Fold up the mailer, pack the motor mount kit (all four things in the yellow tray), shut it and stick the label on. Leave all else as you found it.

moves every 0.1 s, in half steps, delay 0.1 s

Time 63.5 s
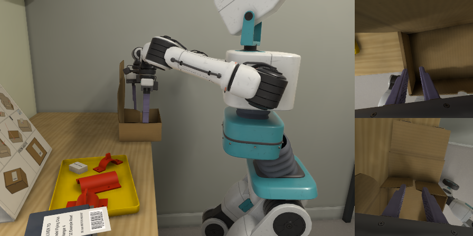C516 R457583578505599488599496514041e526524605 L469581518498599485488514598028e489509456

R498508498500500500500
R498508498
L500504500
L501498494504500499500
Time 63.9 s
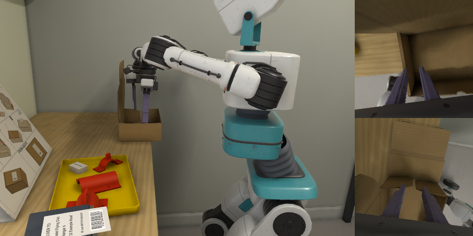C516 R457583578505599488599497514041e526523605 L469581518497599487487513598028e489509455

R496514499 L504486481513500502500
R496516499 L505488473517500503500
R498516498 L503518477515500503500
L502554487510500500500
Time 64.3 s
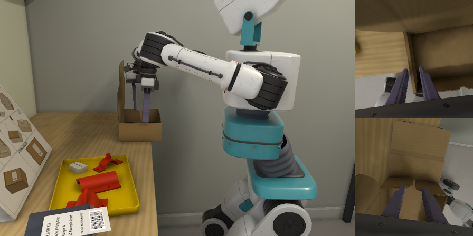C516 R457583578505599488599497514041e526524605 L470581514495600497487503599028e486507442

R496516501 L499572496506500499500
L498574500
L500564500
L498550500
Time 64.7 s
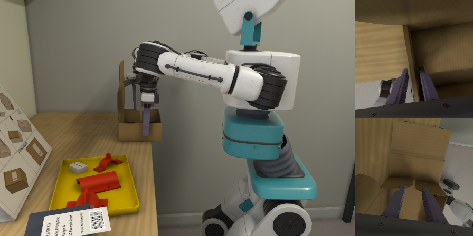C516 R457583578505599488599497514041e526524605 L471596513495600499487500599028e483514441

L498540500502500500500
L498530502
L498518500
L498518500498500500500
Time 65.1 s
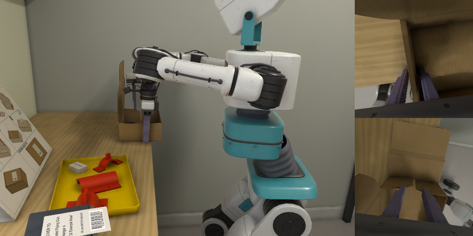C516 R457583578505599488599497514041e526524605 L471600513495600501487498599028e483517440

hold
hold
R496516501500500498494 L498506500498500500479
R498516498 L498498500
R497516495 L498496500
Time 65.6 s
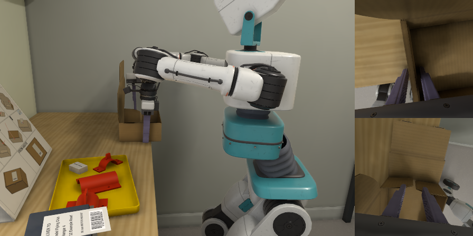C516 R456583578504599488599498514035e526524605 L471600513495600501487499599018e483517440

R502512491 L500496500
R502500489
R505484493500498498500
R519466502497492505500 L500498500500500500497
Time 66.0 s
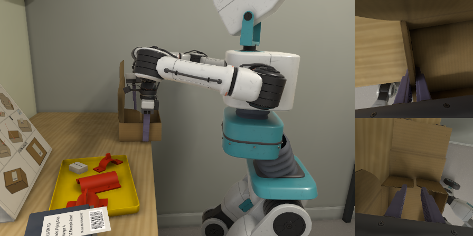C516 R457582576505599488599497514035e525523605 L471599513495600500487500599009e483516441

R534458507493484514500 L500498498
R545474499488474521500 L495500487502502500500
R551492488485466526500 L491502473502506500500
R551502481483462528500 L486500460500508502500
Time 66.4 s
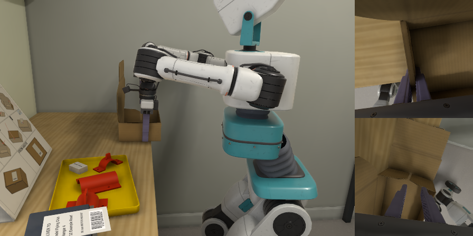C516 R466576576493598480594513531035e540524614 L470599510496600500489500599009e483516438

R551502479483462528500 L484498452500508502500
R551506481483462528500 L481500445502510500500e496490448
R552510483483464528500 L478502441502512500500
R554520487483464526500 L479500439500512502500
